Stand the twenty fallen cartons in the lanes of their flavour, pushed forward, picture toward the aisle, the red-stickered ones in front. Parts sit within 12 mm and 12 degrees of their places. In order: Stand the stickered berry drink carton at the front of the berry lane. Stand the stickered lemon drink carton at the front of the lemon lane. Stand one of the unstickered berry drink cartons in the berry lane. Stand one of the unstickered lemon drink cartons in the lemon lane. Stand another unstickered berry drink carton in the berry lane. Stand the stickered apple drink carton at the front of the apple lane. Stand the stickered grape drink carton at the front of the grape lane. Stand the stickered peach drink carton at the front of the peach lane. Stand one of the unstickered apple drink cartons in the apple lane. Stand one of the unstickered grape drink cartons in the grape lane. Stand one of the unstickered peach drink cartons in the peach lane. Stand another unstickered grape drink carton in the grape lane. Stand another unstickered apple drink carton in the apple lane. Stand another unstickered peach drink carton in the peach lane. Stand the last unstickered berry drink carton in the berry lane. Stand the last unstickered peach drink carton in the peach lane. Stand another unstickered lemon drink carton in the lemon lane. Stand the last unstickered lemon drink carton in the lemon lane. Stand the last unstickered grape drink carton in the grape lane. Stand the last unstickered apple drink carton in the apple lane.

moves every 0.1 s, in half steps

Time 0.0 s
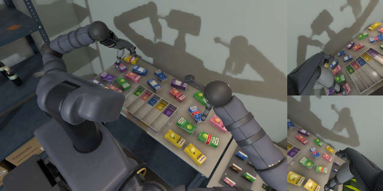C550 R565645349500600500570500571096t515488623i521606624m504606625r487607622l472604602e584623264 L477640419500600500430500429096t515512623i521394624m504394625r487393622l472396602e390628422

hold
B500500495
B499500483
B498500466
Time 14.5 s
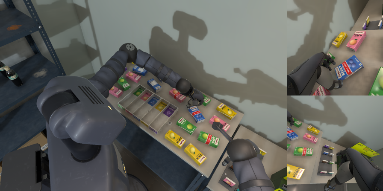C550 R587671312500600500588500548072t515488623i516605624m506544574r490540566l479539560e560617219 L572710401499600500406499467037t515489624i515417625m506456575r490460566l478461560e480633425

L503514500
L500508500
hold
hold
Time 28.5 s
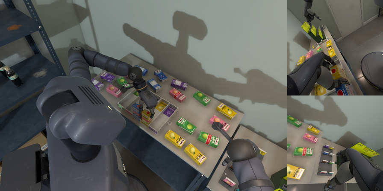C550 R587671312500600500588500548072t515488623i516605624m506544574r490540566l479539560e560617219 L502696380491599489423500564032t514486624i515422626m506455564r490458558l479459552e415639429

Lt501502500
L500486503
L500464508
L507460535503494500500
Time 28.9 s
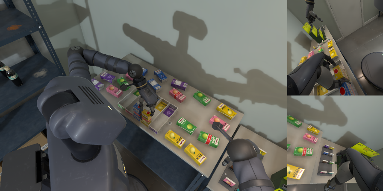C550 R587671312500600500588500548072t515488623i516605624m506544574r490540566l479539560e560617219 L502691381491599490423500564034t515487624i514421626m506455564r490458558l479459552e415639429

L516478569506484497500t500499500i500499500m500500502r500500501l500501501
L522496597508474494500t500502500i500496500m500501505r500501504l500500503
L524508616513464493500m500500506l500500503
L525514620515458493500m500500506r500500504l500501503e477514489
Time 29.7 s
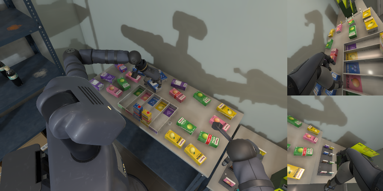C550 R587671312500600500588500548072t515488623i516605624m506544574r490540566l479539560e560617219 L512694431500600509401499512037t515489624i514418626m506457574r490459564l478460557e409641427

L531520620523452497500
L531522620521454498500r500501501l501500501
L532526619521454501500r500501501
L532530616520456503500
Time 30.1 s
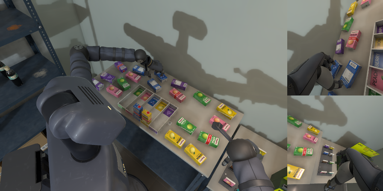C550 R587671312500600500588500548072t515488623i516605624m506544574r490540566l479539560e560617219 L517699454495598521402499481037t515489624i514418626m506457574r490460566l479460559e418638430

L532534616518458504500l500501501e579478516
L529540604516464504500e582480513
L528544589514472503500e579492511
L517544562509482503500e558498504
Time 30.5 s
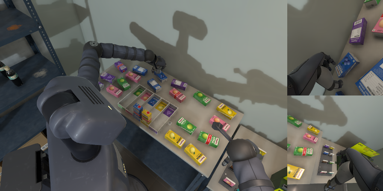C550 R587671312500600500588500548072t515488623i516605624m506544574r490540566l479539560e560617219 L523709479484594529411499454037t515489624i514418626m506457574r490460566l479461559e434635434

L509536531
L504522510503500500500
L501508501
hold
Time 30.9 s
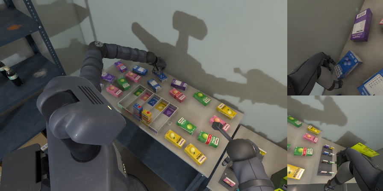C550 R587671312500600500588500548072t515488623i516605624m506544574r490540566l479539560e560617219 L524712482484594530412500453037t515489624i514418626m506457574r490460566l479461559e439635434

hold
hold
hold
L500508500
L500516500t500495500i501504500
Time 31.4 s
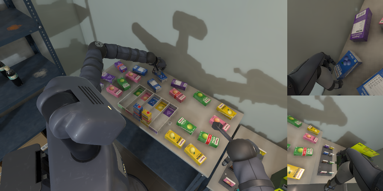C550 R587671312500600500588500548072t515488623i516605624m506544574r490540566l479539560e560617219 L524713482484594530412500453037t515489624i514418626m506457574r490460566l479461559e440635434

L500518500
L500516500t500495500i501504500
L500512500t500496500i500505500
L500506500t500496500i500505500
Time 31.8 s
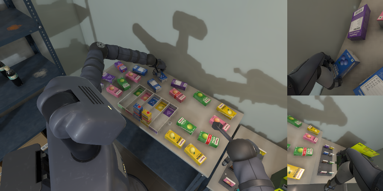C550 R587671312500600500588500548072t515488623i516605624m506544574r490540566l479539560e560617219 L524717482484594530412500453029t515484624i515422626m506457574r490460566l479461559e441636434

Li500505500
Lt500499500i500503499
Lt500495500i500507499m500500498r500500498l500500499
Lt500493499m500500497r500500497l501500497
L499496499i501508499m500500497
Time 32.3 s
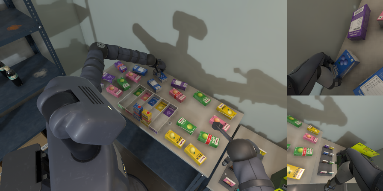C550 R587671312500600500588500548072t515488623i516605624m506544574r490540566l479539560e560617219 L524717482484594530412500453027t515483624i515425625m506456572r490460564l479461558e441636434

L501478493t500492499m500500497r500500497
L507456487i501508499m500500497r500500497l501500497
L513436476497500497500m500500497
L517422466494502497500m500500497r500500497
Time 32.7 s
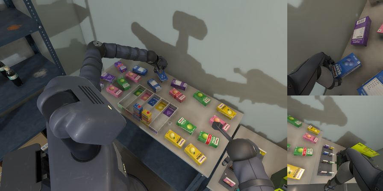C550 R587671313500600500588500548072t515488623i516605624m506544574r490540566l479539560e560617219 L525709479484594530412500453026t515482624i515425625m506456569r491460561l479461555e438635434

L521410453491510497500m500500497l500499498
L519406438490518496500
L502418421487532496500m500499498r499499498
L482436407487544496500
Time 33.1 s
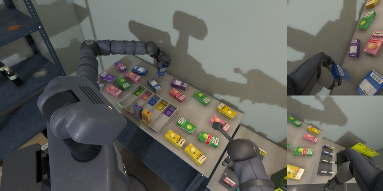C550 R587671313500600500588500548072t515488623i516605624m506544574r490540566l479539560e560617219 L529690466491597524406500466026t515483624i515425625m506456566r491460559l479460553e432633433

L464460397486552497500l500499499
L452482391487556499500
L448494393486556500500r500498499
L447500394484556502500
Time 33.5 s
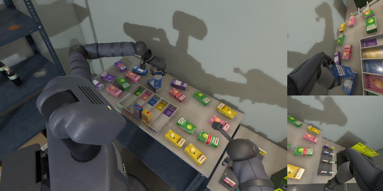C550 R587671313500600500588500548072t515488623i516605624m506544574r490540566l479539560e560617219 L520685442501598517400500506027t515483624i515425625m506455565r490459558l479459552e417637430

L445504393486556503500
L447504392487556504500
L447504394486554506500
L448504399487548507500
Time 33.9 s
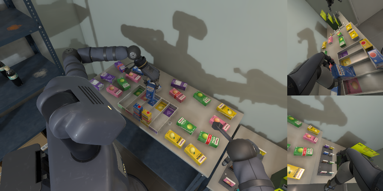C550 R587671312500600500588500548072t515488623i516605624m506544574r490540566l479539560e560617219 L509685419504600507411500546027t515483624i515425625m506455565r490458557l479459552e408640427

L454506413490538507500
L461506428492530506500e490512493
L470506445493516504500
L477504461
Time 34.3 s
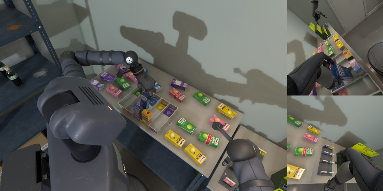C550 R587671312500600500588500548072t515488623i516605624m506544574r490540566l479539560e560617219 L500686401501600501423500564027t515483624i515425625m506455565r490458557l479459552e405643425

L486504477497500503500
hold
L501500499
hold
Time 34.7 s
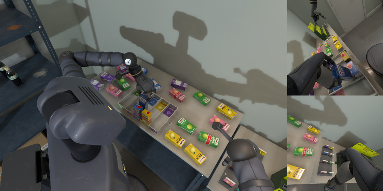C550 R587671313500600500588500548072t515488623i516605624m506544574r490540566l479539560e560617219 L499687399500600500423500564027t515483624i515425625m506455565r490458557l479459552e404643424

hold
hold
L499508499
L497518497
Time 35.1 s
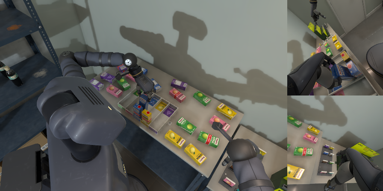C550 R587671312500600500588500548072t515488623i516605624m506544574r490540566l479539560e560617219 L499688399500600500423500564027t515483624i515425625m506455565r490458557l479459552e404643425

L491524492
L487524487
L484520482
L483516480
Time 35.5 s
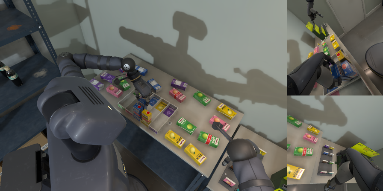C550 R587671313500600500588500548072t515488623i516605624m506544574r490540566l479539560e560617219 L497693397500600500423500564027t515483624i515425625m506455565r490458557l479459552e402644423

L489512486
L494512494t501494499i500506499
L497512497t500498500i500502500
L499510499t500501500i500499500
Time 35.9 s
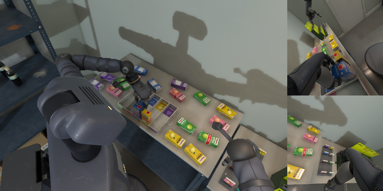C550 R587671313500600500588500548072t515488623i516605624m506544574r490540566l479539560e560617219 L495696395500600500423500564028t514483624i515425626m506455565r490458557l479459552e400644422

L499506499t500502500i500498500
Lt500503500i500497500
Lt500503500i500497500
hold
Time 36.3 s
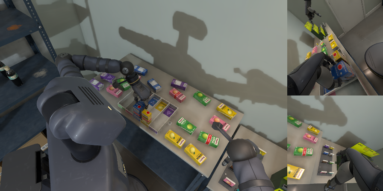C550 R587671312500600500588500548072t515488623i516605624m506544574r490540566l479539560e560617219 L495697395500600500423500564032t514486624i515422626m506455565r490458557l479459552e400644422

L501496501t500501500i500498500m500501503r500500502l500501502
L504476501t501500500m500501506
L514456500m500501507r500502506l500501505
L548462502499490499500m500500506l500501504
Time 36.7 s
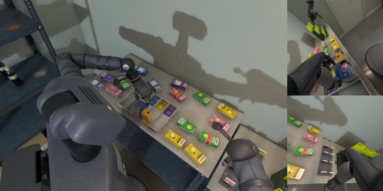C550 R587670312500600500588500548072t515488623i516605624m506544574r490540566l479539560e560617219 L497691395500600500423500563033t515487624i515420625m506457571r490459561l478460556e402643423

L585480505500478500500t500503500i500497500r500500504l500501504
L610498508500468500500m500500502r500500502l501501502
Re500498500 L623508509500462500500t500502500r500500502l501500502e613454536
L629512509500458500500
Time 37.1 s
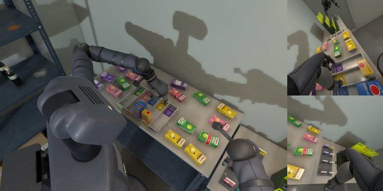C550 R587671313500600500588500548072t515488623i516605624m506544574r490540566l479539560e560617219 L522690397499600500410499543037t515489624i515418625m506457574r490459565l479461559e422636431

L629512509501456499500r500500502
L627518507501454499500
L629516509500452497500
L629516509500450497500e627478482
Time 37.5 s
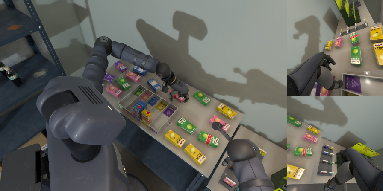C550 R587671312500600500588500548072t515488623i516605624m506544574r490540566l479539560e560617219 L550694399499600499400499509037t515489624i515418625m506457574r490459566l479461559e450628433

L629516509501450499500e630482471
L627518507501450499500e630494459
L627520507501450499500e625506449
L627524510501452499500e623514438
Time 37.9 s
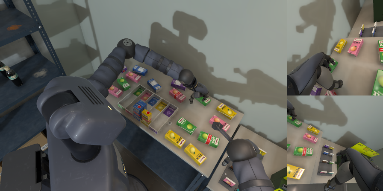C550 R587671312500600500588500548072t515488623i516605624m506544574r490540566l479539560e560617219 L577698401499600499404499473037t515489624i515418625m506457574r490459566l479461559e478627425

L626526512503454497500e620522427
L620528509503458497500e612530417
L615530509501462499500
L598534509501468499500
